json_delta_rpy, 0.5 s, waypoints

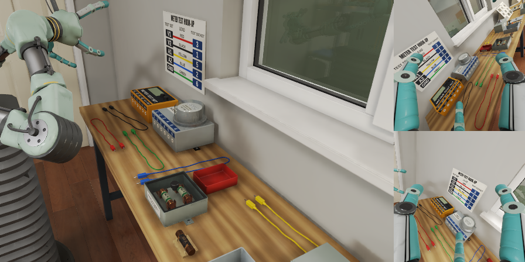R 450 -159 1254, 78 62 -9, 59 -78 -19, 142, tips 0 -82 147, 71 41 147, -71 41 147. L 438 228 1108, 67 -73 -15, -74 -67 -1, 142, tips 0 82 147, 71 -41 147, -71 -41 147. Base. Camera 196 -1150 1397, 48 75 -45, 85 -53 0

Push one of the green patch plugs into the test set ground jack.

{"right": {"position": {"x": 8.3, "y": 8.2, "z": -2.2}, "rotation": {"roll": -0.2, "pitch": 0.3, "yaw": 0.0}}, "left": {"position": {"x": 7.2, "y": 7.2, "z": -4.2}, "rotation": {"roll": -0.4, "pitch": 0.4, "yaw": 0.0}}, "base": {"forward": 68.0, "left": 82.3, "turn_left": 12.1}}
